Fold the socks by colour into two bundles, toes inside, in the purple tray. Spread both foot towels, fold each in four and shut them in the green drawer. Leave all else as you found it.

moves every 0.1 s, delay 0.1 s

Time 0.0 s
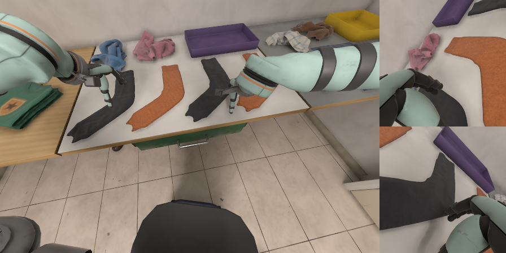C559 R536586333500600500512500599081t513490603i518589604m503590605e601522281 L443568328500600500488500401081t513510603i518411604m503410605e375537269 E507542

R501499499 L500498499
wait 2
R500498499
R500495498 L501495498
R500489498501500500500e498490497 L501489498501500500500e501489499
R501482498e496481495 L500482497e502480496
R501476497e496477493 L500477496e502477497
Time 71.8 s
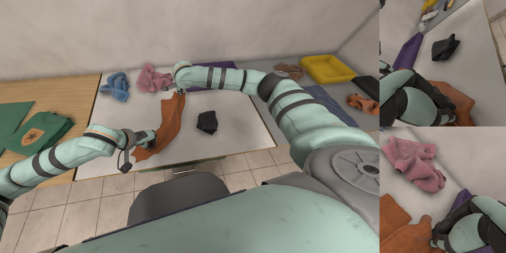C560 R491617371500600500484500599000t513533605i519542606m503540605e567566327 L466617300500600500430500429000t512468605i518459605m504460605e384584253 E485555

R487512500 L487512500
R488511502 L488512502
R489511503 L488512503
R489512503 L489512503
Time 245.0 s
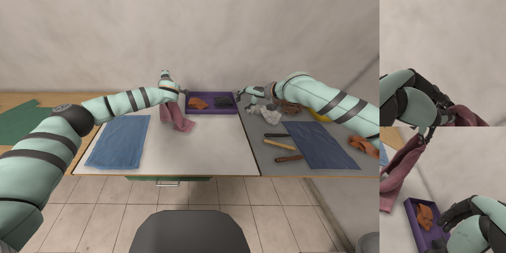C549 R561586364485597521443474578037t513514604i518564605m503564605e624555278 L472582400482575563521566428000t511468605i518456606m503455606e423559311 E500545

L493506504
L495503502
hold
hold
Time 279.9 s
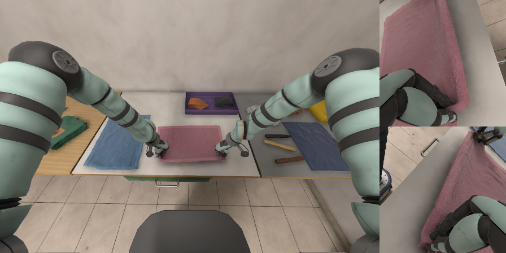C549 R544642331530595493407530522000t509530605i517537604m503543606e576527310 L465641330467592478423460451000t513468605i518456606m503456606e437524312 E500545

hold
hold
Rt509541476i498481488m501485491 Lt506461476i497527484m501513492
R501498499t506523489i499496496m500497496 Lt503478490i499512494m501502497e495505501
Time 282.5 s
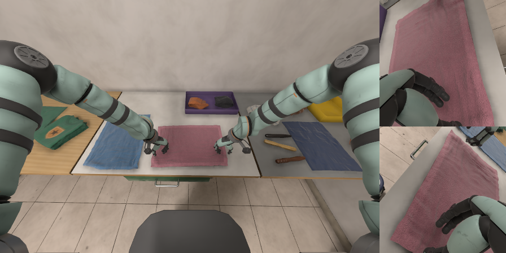C549 R544633333522597492408524532032t513517604i518561605m503562605e583520306 L465633332475595481424469443032t513483604i518439605m503438605e420523308 E500545

R498482504502507505500 L501484503504495495500e477503492
L501491501502497498500
R500497500 L501497500501499499500
hold
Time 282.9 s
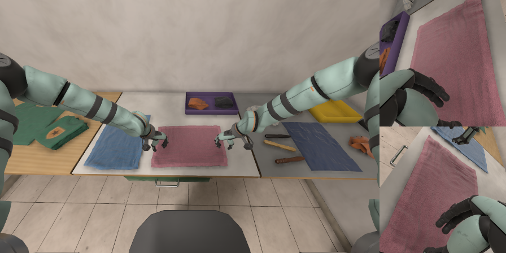C549 R543628335516598493410518540032t513517604i518561605m503562605e586519305 L466628335482597484426476437032t513483604i518439605m503438605e413524306 E500545

hold
R500499505501505501500t500501500i500499500m500499500 L499499504501497499500e496507500
R501499511501509502500t500511498i499493499m500496499 L497500511501494499500t501489498i500506499m500504499e493512500
R501500515501511502500t500502500i500498500m500497500 L496500515501492498500t500498500i500502500m500503500
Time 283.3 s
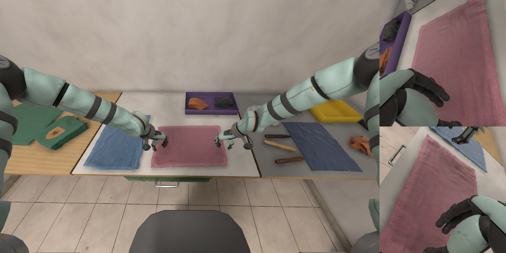C549 R543628337515599493412516545031t513517604i518561605m503561605e586519305 L466628336483597484428477434032t513483604i518439605m503438605e411526306 E500545

R501500518501513501500t501510498i500494499m500496499 L495499517502491498500t501490498i500506499m500504499
R502499519501514502500t500497501i500501501m500500501 L495500518503490498500t502479493i499514496m500508497
R502499520502515502500 L495500519504489498500t500502501i500499501m500500501
R502500521503515502500m500501500 L495500520504489498500t499508502m500498501
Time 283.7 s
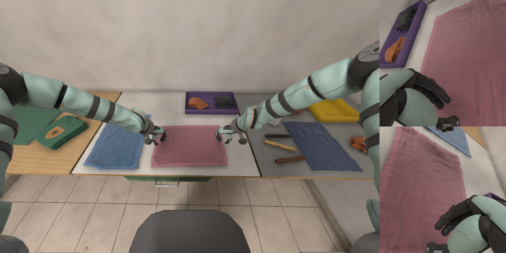C549 R544628345510599491422514562021t513523604i518557605m503558605e585520306 L464628344488598485438481424008t514468601i517449603m503445603e409529305 E500545

R502500521502515502500i500501500 L495500521503489498500
R502500521502516502500 L495500521503488498500
R502500522503516501500 L495500521504488498500i500499500
R501500522503515501500 L495500522504489499500
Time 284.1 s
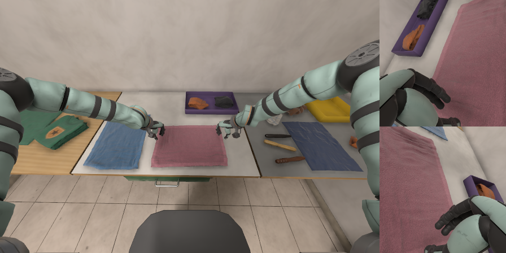C549 R545629355505600492439510579026t513520605i518558606m503559605e581523308 L462629354494599488452487413026t513480604i518441606m503441605e409534306 E500545

R501500522503515501500 L494501522503489499500
R502501521502514501500 L495501520504490499500
R502502520502513501500 L496502519504491499500
R502504519503512501500 L496504520503491499500
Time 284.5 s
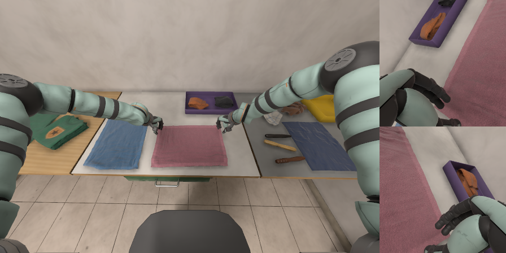C549 R546630365502600494458506591026t513520605i518559606m503559605e575525310 L460630364497600492467492406026t513480604i518441606m503441605e411538307 E500545

R503507519503512500500 L496507520503491499500
R503511520502512500500 L497511520503491500500
R502514521502511500500 L496515520503491500500
R503517520502510500500 L496516519503491500500e516520506
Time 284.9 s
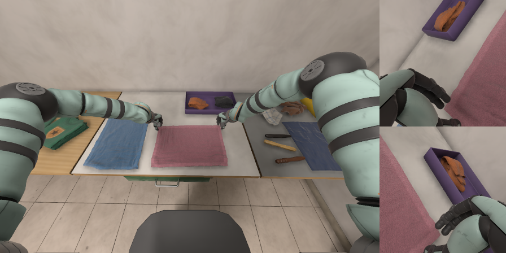C549 R547634375500600497476503597026t513520605i518559606m503559605e569533313 L458635374499600495480495402026t513480604i518441606m503441605e415545310 E500545

R503517518503510500500 L496516518503492500500e517520505
R502515516503509500500 L497515516503493500500e516521504
R502512513502507500500 L498512513503494500500
R501506506501504500500 L499506507
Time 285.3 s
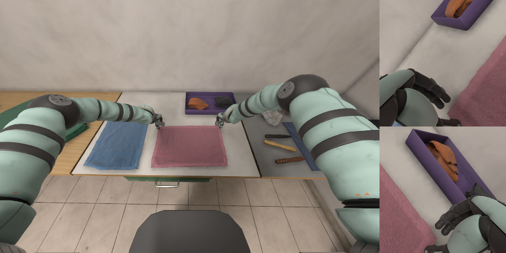C549 R548642383500600499490501599026t513520605i518559606m503559605e565544314 L457643382500600499492499400026t513480604i518441606m503441605e421554311 E500545

R500501501
hold
hold
R501498497
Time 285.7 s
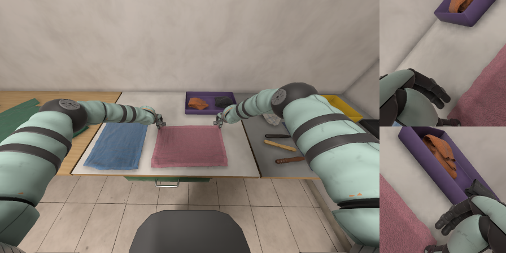C549 R548644385500600500492500600026t513520605i518559606m503559605e565545314 L456644384500600500493500400026t513480604i518441606m503441605e422554311 E500545

hold
L501498498
L502498498
hold
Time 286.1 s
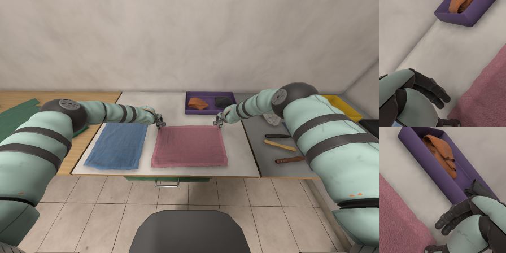C549 R548644385500600500492500600026t513520605i518559606m503559605e565545314 L457644384500600500493500400026t513480604i518441606m503441605e422554311 E500545

hold
hold
R500501496 L499502497
R500504495 L498505496
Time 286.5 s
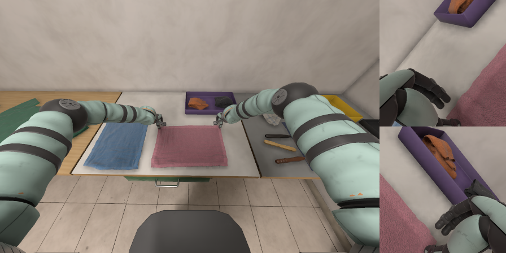C549 R548644385500600500492500600026t513520605i518559606m503559605e566546314 L457644383500600500493500400026t513480604i518441606m503441605e422555311 E500545

R500507494e509511499 L497506496500499500500
R500507493 L497506496
R500506494 L497506496
R500505495 L497505496
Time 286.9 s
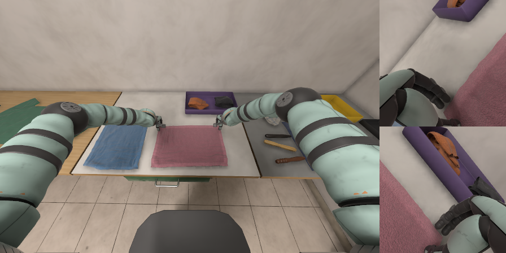C549 R547647383500600500492500600026t513520605i518559606m503559605e569549313 L455648382500600500494500400026t513480604i518441606m503441605e421557311 E500545

R500502496
hold
L500500498
hold
R500500498t500503500i500496500m500498500e503505499 Lt500498500i500504500m500503500
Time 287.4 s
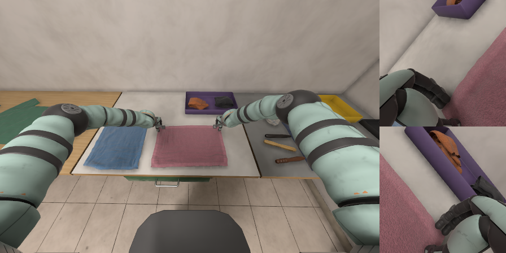C549 R547648383500600500492500600026t513520605i518559606m503559605e570550314 L455648382500600500494500400026t513480604i518441606m503441605e421558311 E500545

R500500497t500505500i500494500m500496500 L500500498t500495500i500506500m500505500
Rt500505500i500494500 L500500497i500506500
R500500497t500505500i500494500m500496501 L500500497t500495500i500506500m500505500
R500500496t500505500i500494500m500496501e506505499 L500500497t500496500i500506500m500505500
